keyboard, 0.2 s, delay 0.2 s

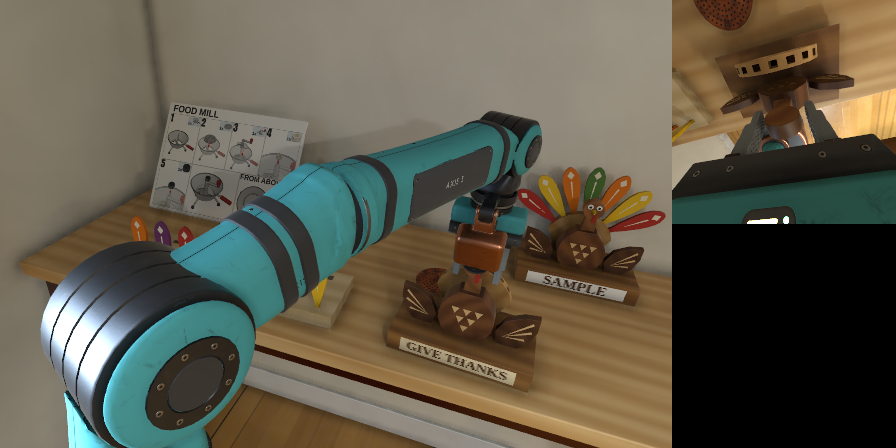R 257 433 654, 0 100 0, 92 0 -40, 56. Camera 606, 2 48 88, 100 -4 0

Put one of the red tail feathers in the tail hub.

> r17
